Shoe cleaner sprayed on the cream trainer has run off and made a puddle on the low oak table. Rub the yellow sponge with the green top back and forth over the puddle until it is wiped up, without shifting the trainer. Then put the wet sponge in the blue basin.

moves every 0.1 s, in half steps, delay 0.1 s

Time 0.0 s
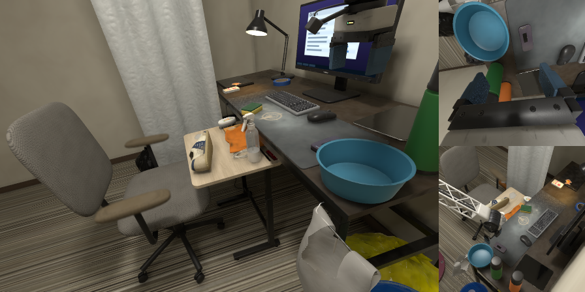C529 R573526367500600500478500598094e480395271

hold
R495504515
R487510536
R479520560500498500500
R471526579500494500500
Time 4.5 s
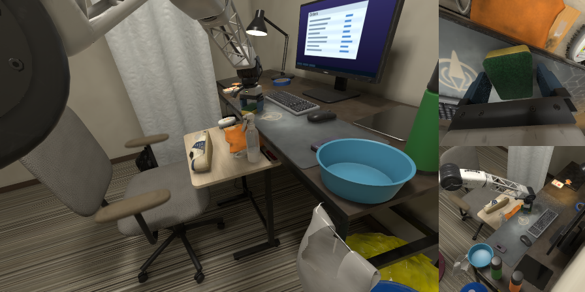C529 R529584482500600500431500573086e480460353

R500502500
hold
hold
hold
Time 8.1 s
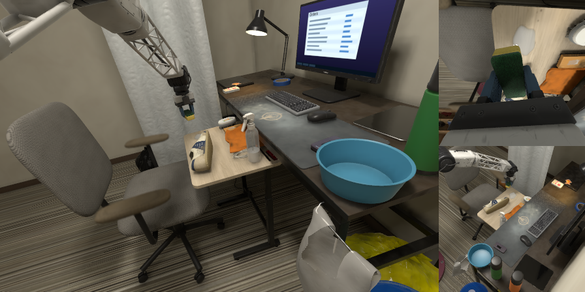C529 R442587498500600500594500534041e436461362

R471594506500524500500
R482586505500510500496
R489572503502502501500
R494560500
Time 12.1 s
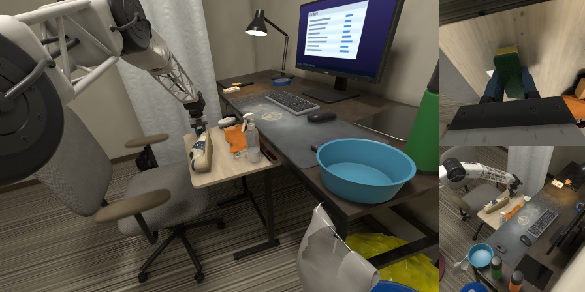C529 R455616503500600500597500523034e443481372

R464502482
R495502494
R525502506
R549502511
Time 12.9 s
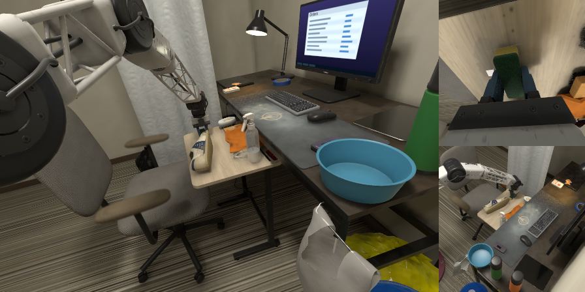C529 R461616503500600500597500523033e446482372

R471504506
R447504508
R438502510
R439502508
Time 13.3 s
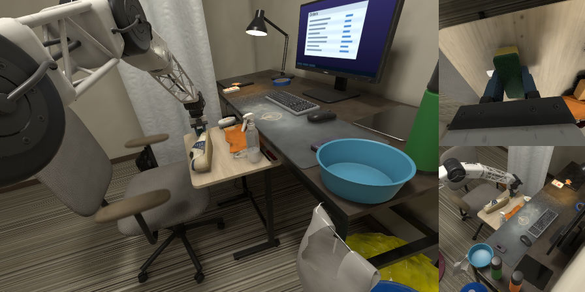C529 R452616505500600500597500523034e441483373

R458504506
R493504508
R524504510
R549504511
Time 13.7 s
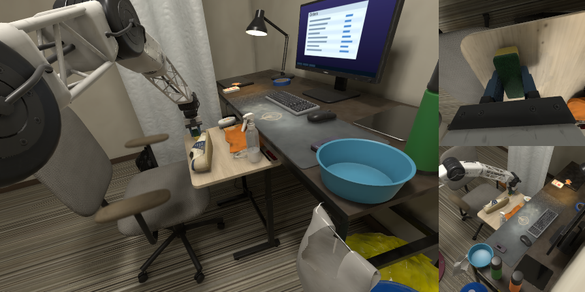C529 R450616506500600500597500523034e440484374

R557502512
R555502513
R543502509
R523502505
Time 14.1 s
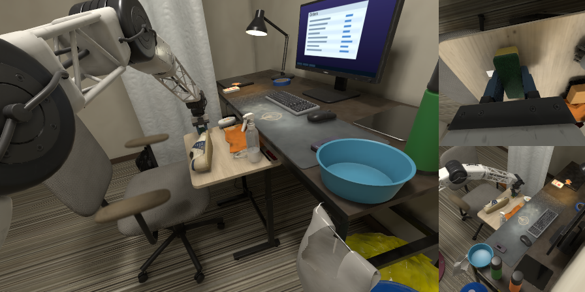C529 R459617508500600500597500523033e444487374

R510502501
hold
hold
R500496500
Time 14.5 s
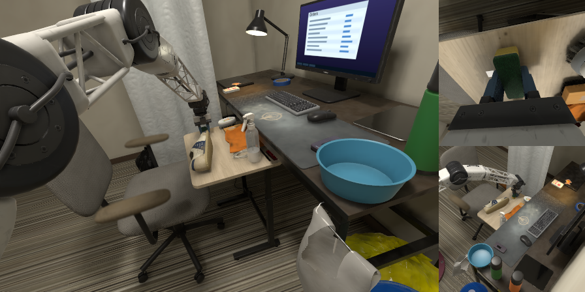C529 R461617509500600500597500523034e446487375

R501476498
R501448498
R501418496
R501404490
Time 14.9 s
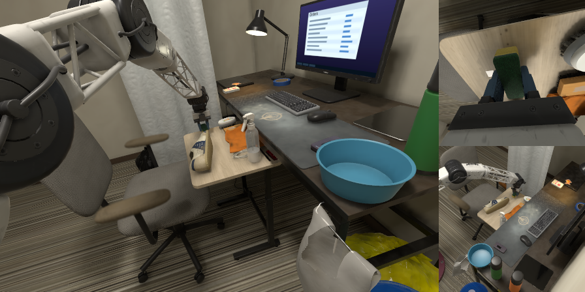C529 R461610508500600500597500523033e446484373

R505392485
R509392478
R516392469
R520396462
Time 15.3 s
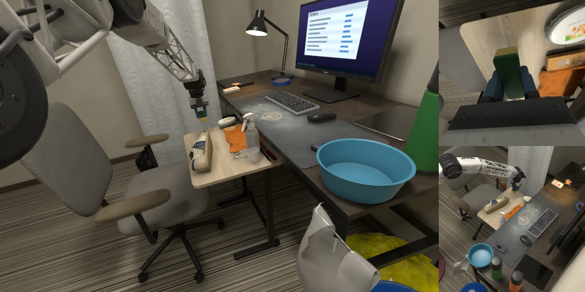C529 R462588505500600500597500523033e446469367

R527402454
R532410445
R539420437
R544428428
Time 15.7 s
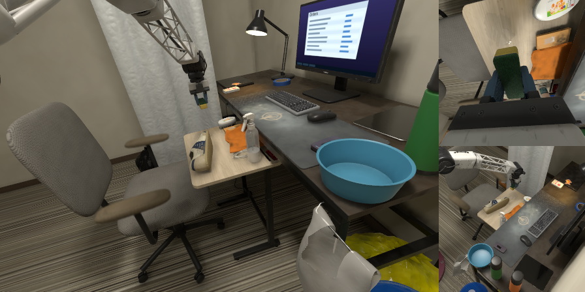C529 R470565492500600500597500523033e449447353

R550440421
R554452416
R557464413
R560472410
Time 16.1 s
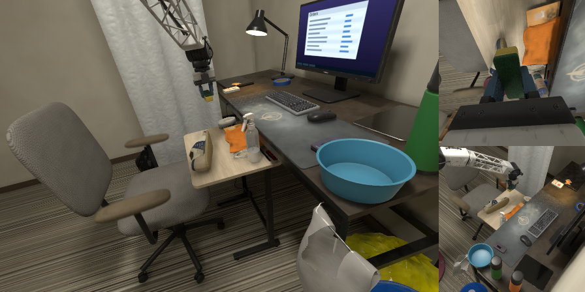C529 R481555475500600500597500523033e453432339

R559482407
R563488407
R562492408
R563500407
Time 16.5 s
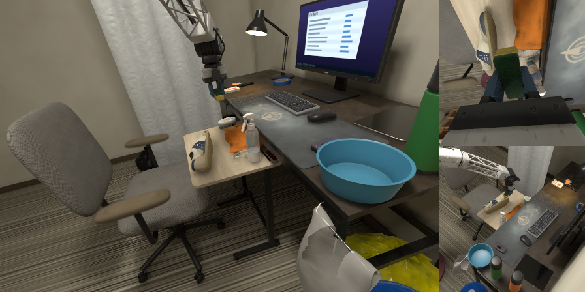C529 R494552455500600500597500523033e458421326

R560502408
R563502407
R563502407
R560502408
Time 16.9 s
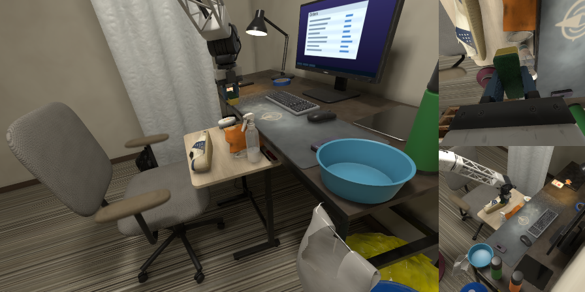C529 R505552438500600500597500523033e462416317

R562500408
R563504407
R561502406
R561502406
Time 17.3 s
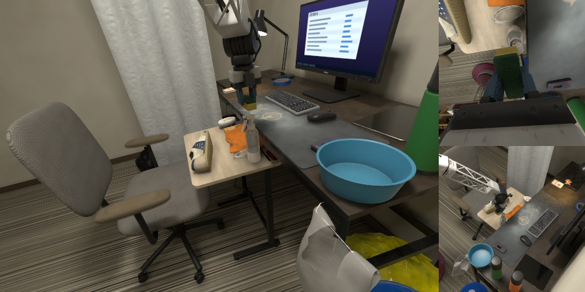C529 R518553418500600500597500523033e466410305

R562502408
R562502408
R563502407
R563502407
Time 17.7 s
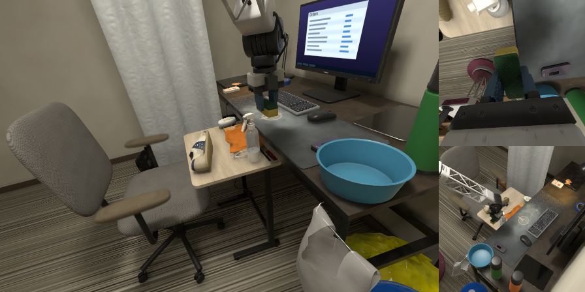C529 R533553396500600500597500523033e472404292

R561504406
R562504408
R560506408e523482461
R560506408
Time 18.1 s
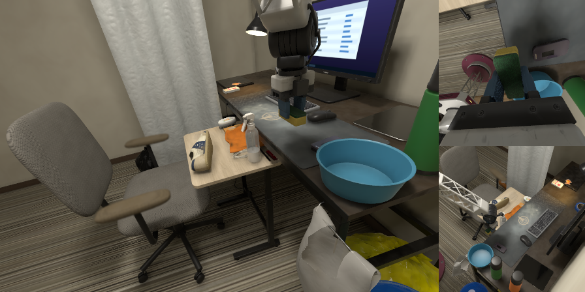C529 R544554379500600500597500523033e475402284

R563508407
R563508407
R560510410
R557514413
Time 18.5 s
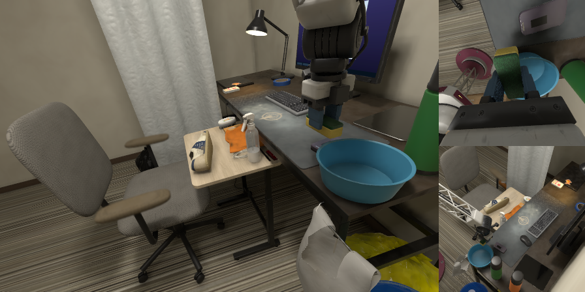C529 R559556357500600500597500523033e481399274

R552516422
R546516433
R535518448
R525518462
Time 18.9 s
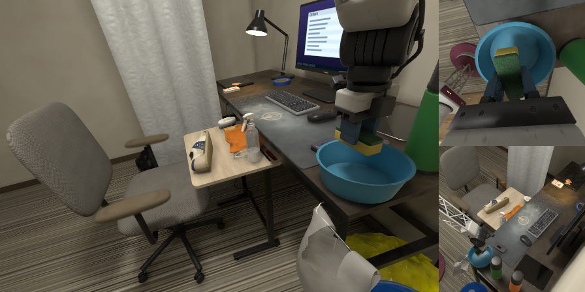C529 R568559344500600500597500523033e485399269

R514512477
hold
hold
hold
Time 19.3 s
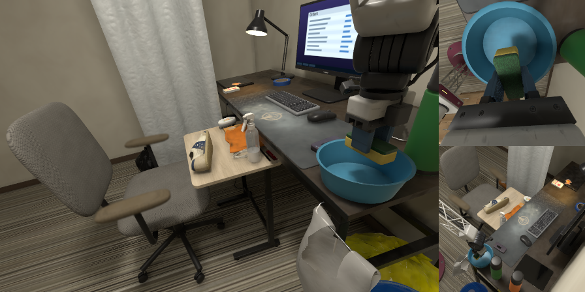C529 R570561340500600500597500523033e487400268

R500522500
R498544499
R498560499
R498560499
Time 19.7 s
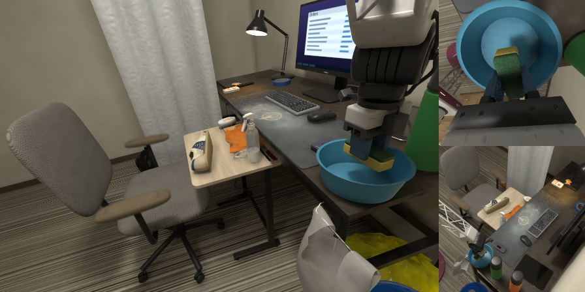C529 R570569340500600500597500523033e490403271

R499558497
R499552497
R498544499
R498534499
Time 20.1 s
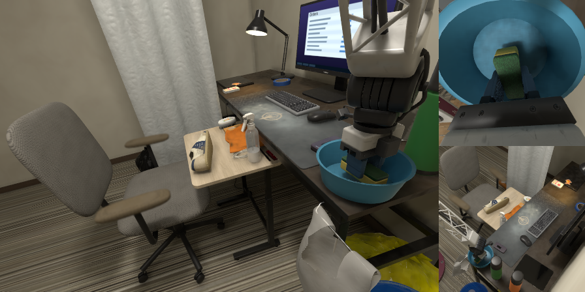C529 R570580339500600500597500523033e496408276

R500524500
R500518500
R500510500
hold
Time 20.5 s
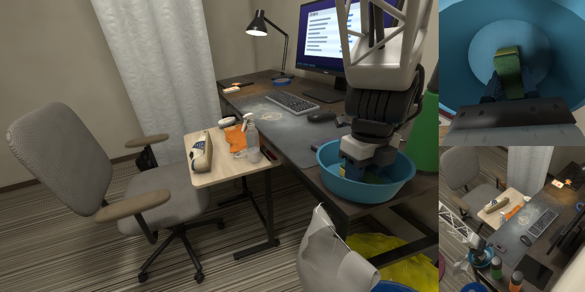C529 R570583339500600500597500523033e497409277

hold
R500506500500500500540
R500504500500500500540
R500504500500500500540
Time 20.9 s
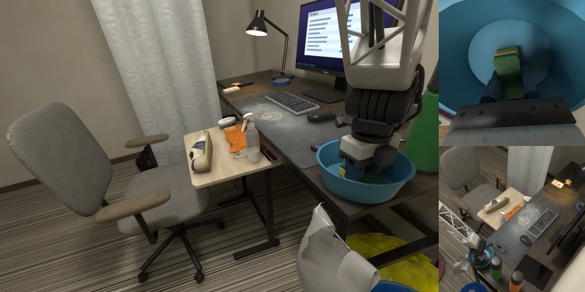C529 R570583339500600500597500523033e497409277

R500504500500500500540
R500504500500500500538
R500500500
R500484500
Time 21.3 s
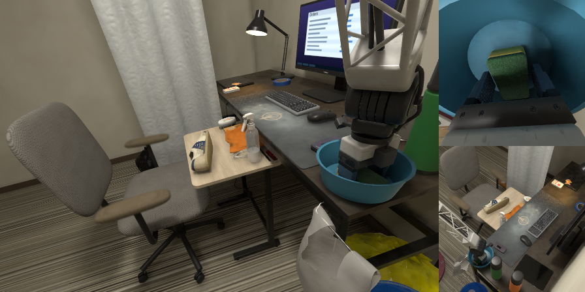C529 R570584339500600500597500523073e497410277

R500466500
R500446500
R500430500
R500416500
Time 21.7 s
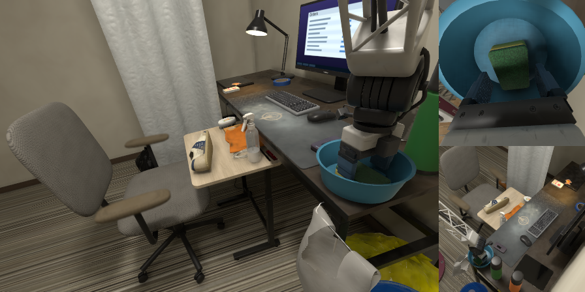C529 R570573339500600500597500523080e492405273

R500410500
R500414500
R500424500
R500438500
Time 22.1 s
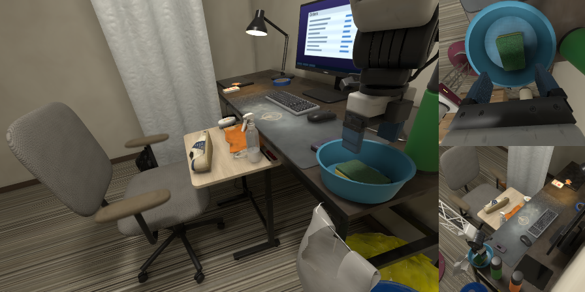C529 R570555339500600500597500523080e484398265

R500454500
R500474500
R500490500
hold
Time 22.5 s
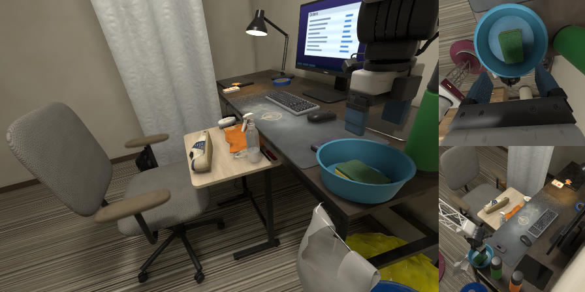C529 R570549339500600500597500523080e481395263

hold
hold
hold
hold
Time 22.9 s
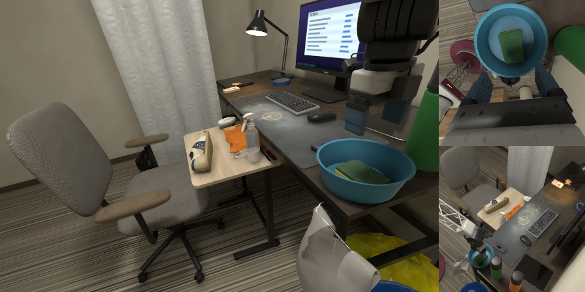C529 R570549339500600500597500523080e481395263

hold
hold
hold
hold
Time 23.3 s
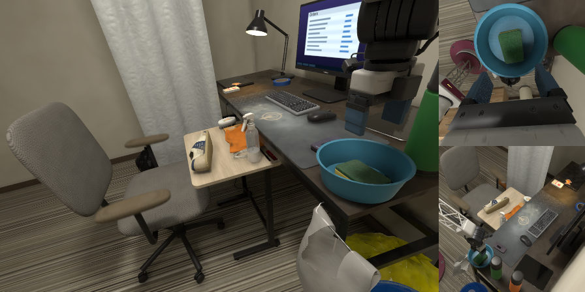C529 R570549339500600500597500523080e481395263

hold
hold
hold
hold
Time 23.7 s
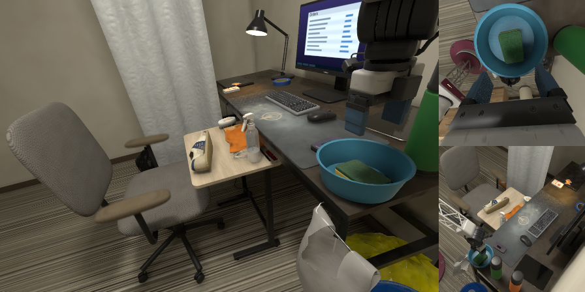C529 R570549339500600500597500523080e481395263

hold
hold
hold
hold
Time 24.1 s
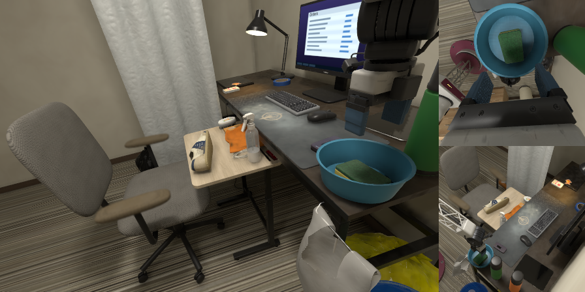C529 R570549339500600500597500523080e481395263

done
